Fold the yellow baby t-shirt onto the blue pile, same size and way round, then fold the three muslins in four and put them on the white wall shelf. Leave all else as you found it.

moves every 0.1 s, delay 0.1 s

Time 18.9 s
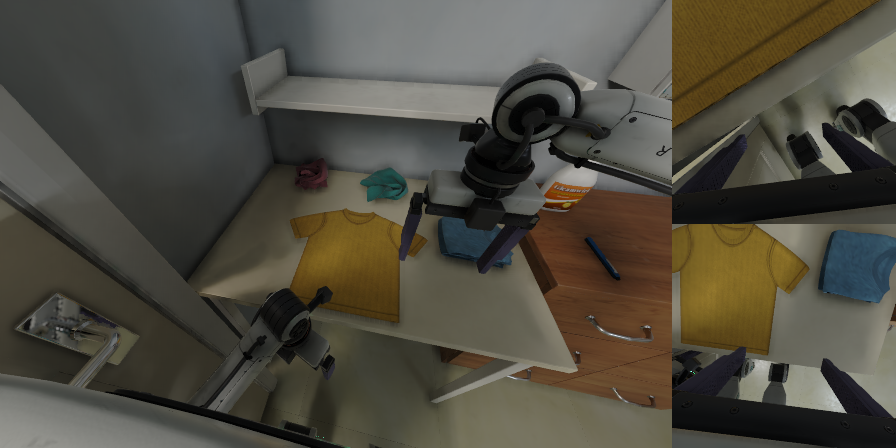C546 R551588309500600500598500480128e614531268 L484658288502600502583499444128e434615235 E512546

hold
B498500504
B495500513
B491500524
L499500500 B488500534
R499500500 B484499544
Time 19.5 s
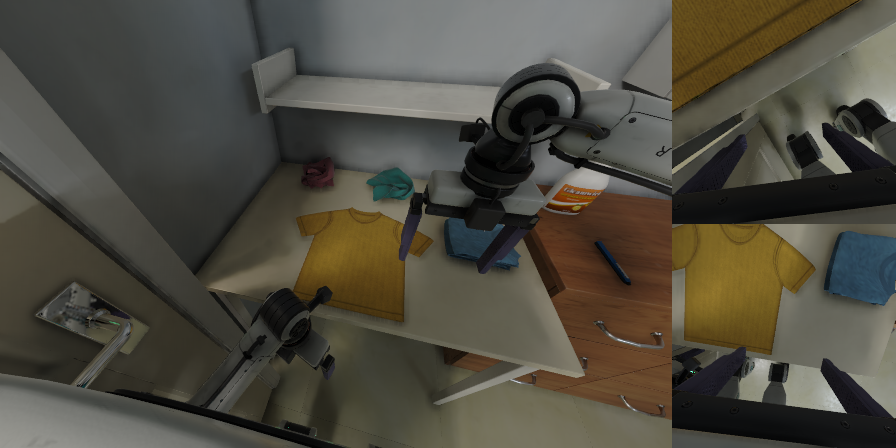C546 R551588309500600500598500480128e614531268 L484658288502600502583499444128e434615234 E512546

B480499552
B478499559
R499499500 B476499566
B474498571
B472498574
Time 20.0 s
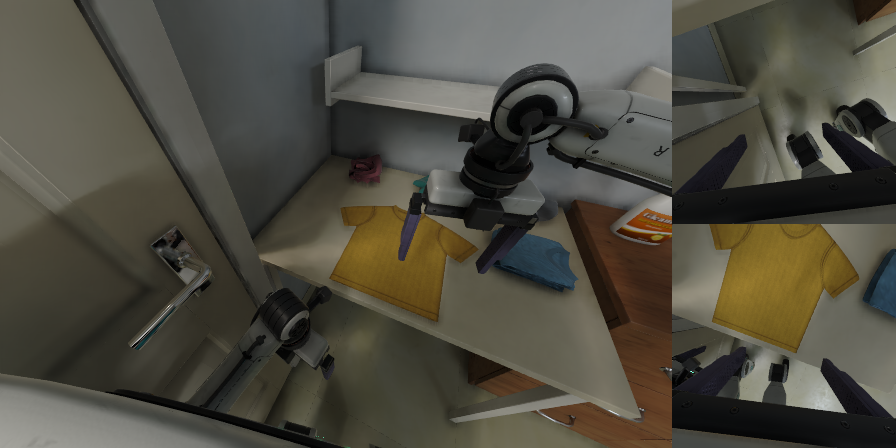C546 R551588309500600500598500480128e613531268 L484658288502600502583499444128e434615234 E512546

B472498576
B472498576
L499500500 B472498575
B473498573
B475498569
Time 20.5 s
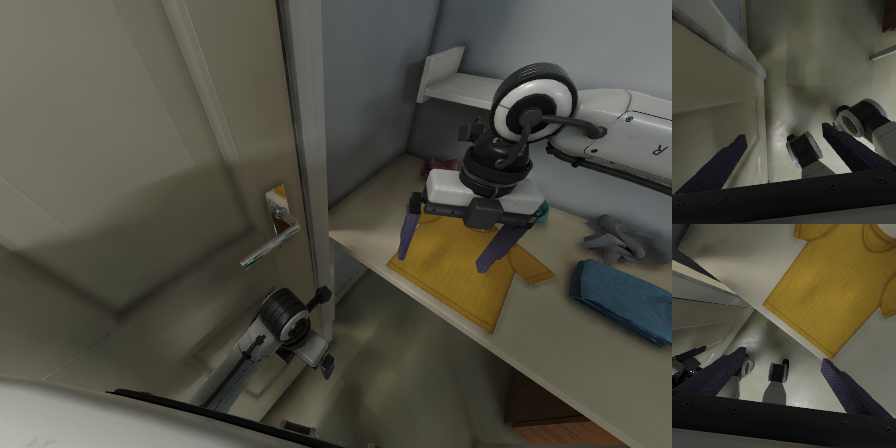C546 R551588309500600500598500480128e613531269 L484658288503600502583499444128e434615234 E512546

L501500500 B477498563
B480499556
B483499548
B486500539
R501501500 B489500529
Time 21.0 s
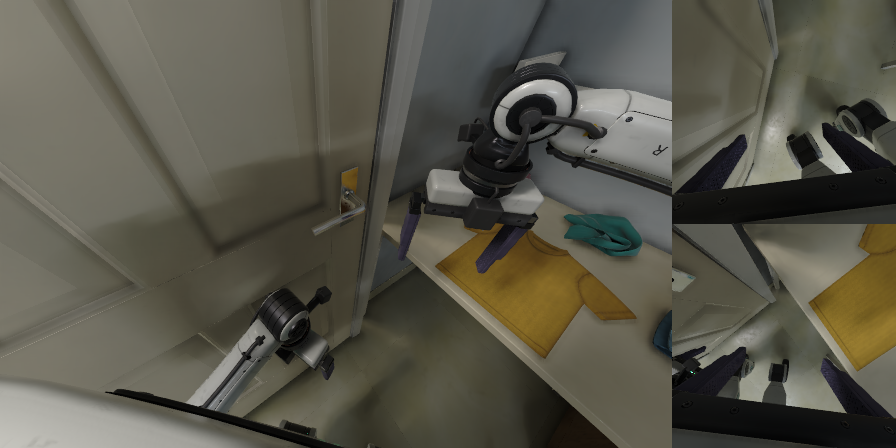C546 R551588309500600500598500480128e613531269 L484658288503600502583499444128e434615235 E512546

B493500519
R501500500 B496500508
R501500500 L501500501 B493500501
L501500500 B482500499
B468500500
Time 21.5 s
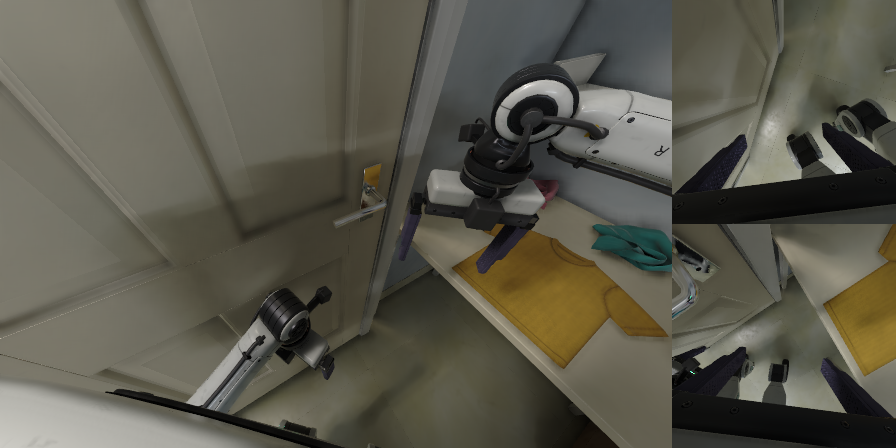C546 R551588309500600500598500480128e613531268 L484658287502600502583499444128e434615234 E512546

B455500500
B446500499
B443500499
B444500500
B449500500
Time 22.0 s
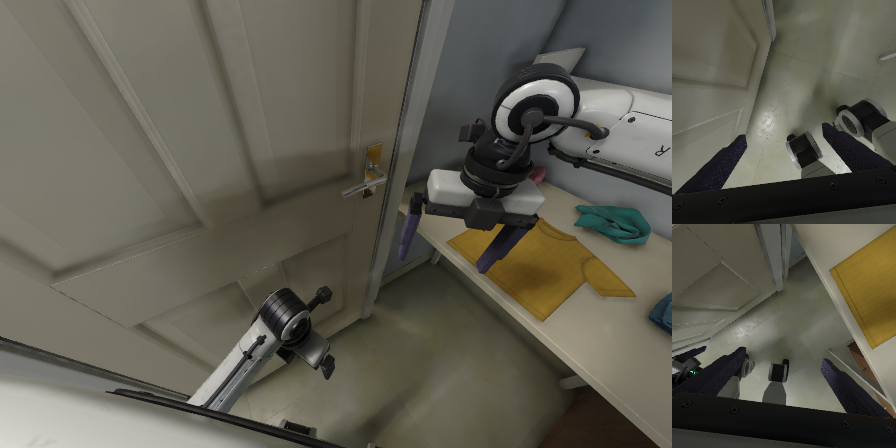C546 R551588309500600500598500480128e613531265 L484658288502600502583499444128e433615231 E512546

B458500499
B470500499
B484500500
B496500498
B499500490
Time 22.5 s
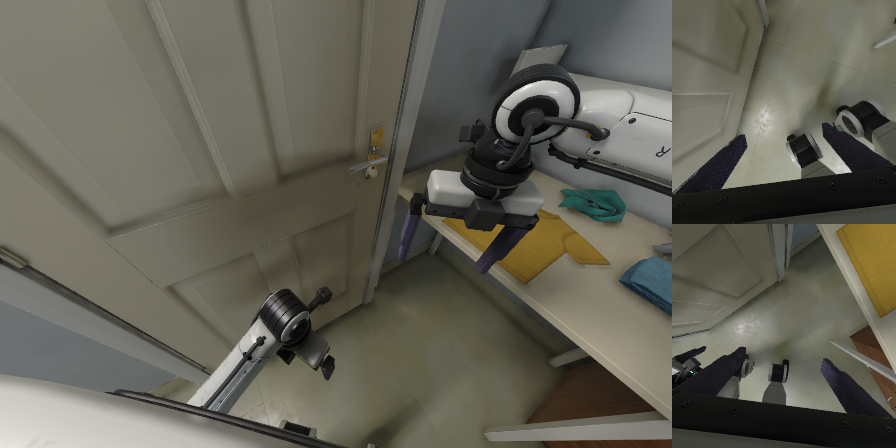C546 R551588309500600500598500480128e614531269 L484658288502600503583499444128e434615235 E512546

B497500479
R501499498 B493500468
B491500458
L501500500 B489501450
B487501442
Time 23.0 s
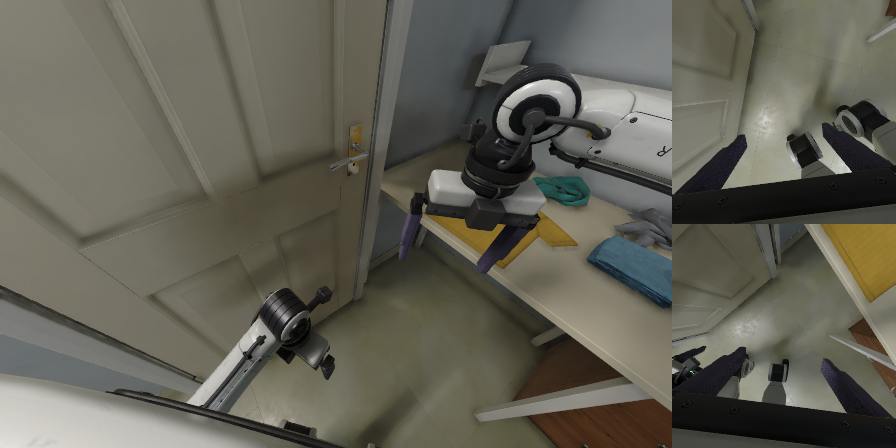C546 R551588309500600500598500480128e614531268 L484658288502600502583499444128e434615235 E512546

R500500499 B486501435
R501500499 B485501430
B484501426
B484501424
B484501424
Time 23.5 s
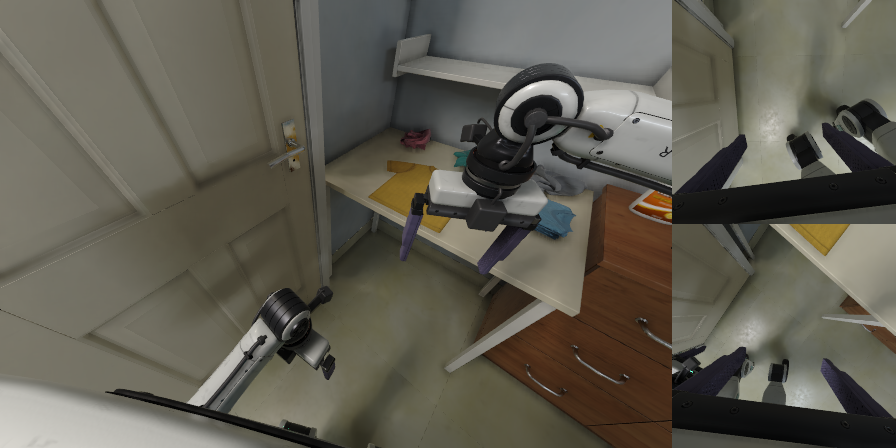C546 R552588309500600500598500480128e614531268 L484658288502600502583499444128e434615235 E512546

B484501425
B485501427
B486501431
B487501437
B488501444
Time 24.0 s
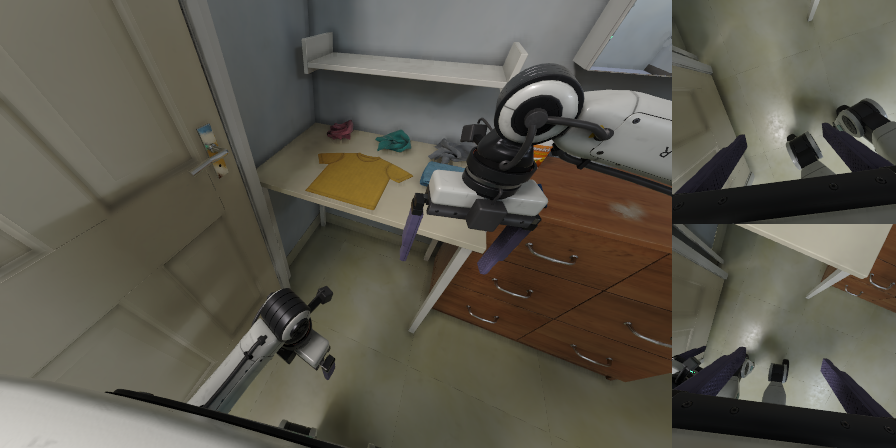C546 R552588309500600500598500480128e614531268 L484658288502600502583499444128e434615235 E512546

B490500452
B492500461
B494500471
R499500501 B496500482
B499500492
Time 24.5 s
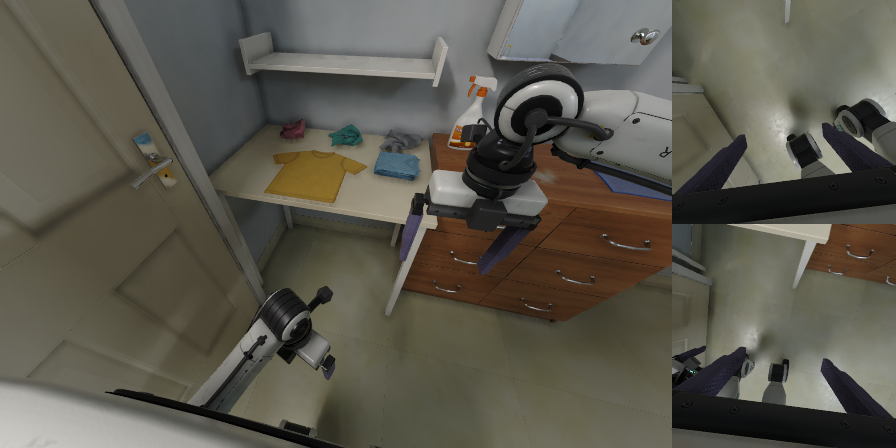C546 R552588309500600500598500480128e614531268 L484658288502600502583499444128e434615235 E512546

R499500501 L499500500 B505500500
B516500506
R500501501 B528500510
L500501502 B539501513
B547501515
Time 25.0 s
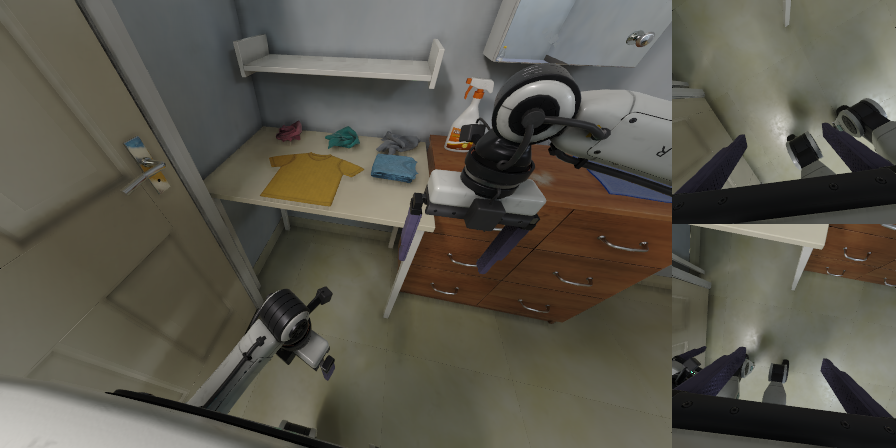C546 R551588309500600500598500480128e614531269 L484658288502600502583499444128e434615235 E512546

B554501517
B560501519
B563501521
B563501521
R499500500 B561501520
